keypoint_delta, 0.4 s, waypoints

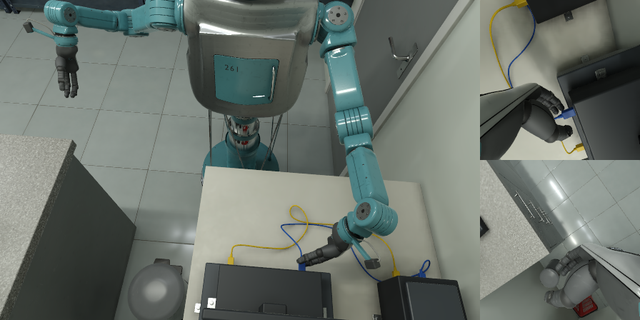R -531 757 673, 4 37 -93, -17 92 36, 45, tips 15 17 124, 21 77 125, 4 76 126. L 184 809 166, -86 41 -29, -39 -91 -14, 35, tips 15 -28 125, 21 -77 125, 4 -80 125. Base. Camera 936, 2 87 49, 100 -3 0

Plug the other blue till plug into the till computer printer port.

R500500500500504502502495498t500500500i500500500m500500500 L534454519497491499504508502t500511500i500500500m500503500 B500500500
